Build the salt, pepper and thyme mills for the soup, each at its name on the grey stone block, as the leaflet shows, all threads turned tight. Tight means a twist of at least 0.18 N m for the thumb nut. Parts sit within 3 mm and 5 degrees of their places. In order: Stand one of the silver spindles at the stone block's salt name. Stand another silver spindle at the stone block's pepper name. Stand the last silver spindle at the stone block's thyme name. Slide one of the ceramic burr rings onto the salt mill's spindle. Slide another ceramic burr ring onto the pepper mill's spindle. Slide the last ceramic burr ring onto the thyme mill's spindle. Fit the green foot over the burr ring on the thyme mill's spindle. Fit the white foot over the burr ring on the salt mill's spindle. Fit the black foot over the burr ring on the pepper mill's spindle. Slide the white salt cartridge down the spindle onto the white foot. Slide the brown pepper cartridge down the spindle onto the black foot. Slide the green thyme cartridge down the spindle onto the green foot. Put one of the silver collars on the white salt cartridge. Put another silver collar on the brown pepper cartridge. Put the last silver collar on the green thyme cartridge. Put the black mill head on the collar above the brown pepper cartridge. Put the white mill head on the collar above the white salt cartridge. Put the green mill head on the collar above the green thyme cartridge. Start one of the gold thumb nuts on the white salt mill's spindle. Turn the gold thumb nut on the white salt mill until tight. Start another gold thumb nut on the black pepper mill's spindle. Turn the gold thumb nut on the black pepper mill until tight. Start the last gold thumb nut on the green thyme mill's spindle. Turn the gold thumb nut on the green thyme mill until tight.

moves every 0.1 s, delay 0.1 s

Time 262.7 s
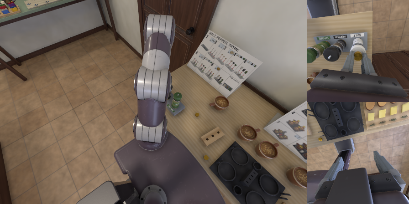C560 R611635210500600500557500418094e558534213 L515668395500600500474500597025e508562347 E555560

L500499499501556500500
L499499499501556500500
L499499499500557500500
L500499499500557501500
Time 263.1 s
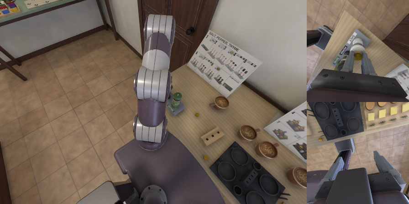C560 R611635210500600500557500418094e558534213 L515668395500600500554500584025e508562347 E555560

L500499499501556501500
L500499499501552500500
L499499499500533500500
L500499499500513500500
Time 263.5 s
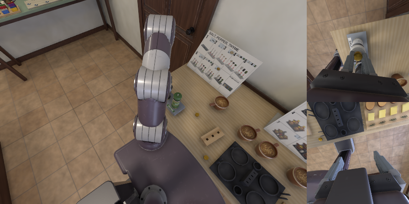C560 R611635210500600500557500418094e558534213 L515668395500600500598500518025e508562347 E555560

hold
L500499499
L500499499500500500511
hold
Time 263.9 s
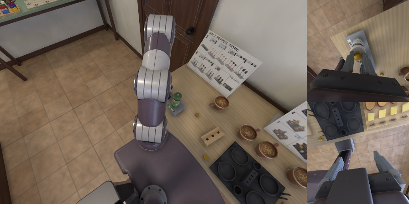C560 R611635210500600500557500418094e558534213 L516668395500600500600500507025e509562347 E555560

hold
hold
L499499499500496500500
L499499499500476500500
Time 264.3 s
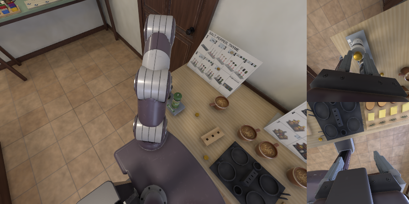C560 R611635210500600500557500418094e558534213 L516668395500600500600500507036e509562347 E555560

L500499499500456500500
L500499499500446500500
L500499499500444500500
L500499499500443499500
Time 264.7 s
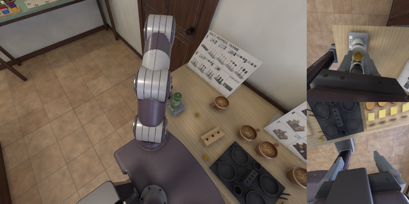C560 R611635210500600500557500418094e558534213 L515668395500600500582501557036e509562347 E555560

L500499499500443499500
L500499499500444500500
L500499499500444500500
L500499499500443500500
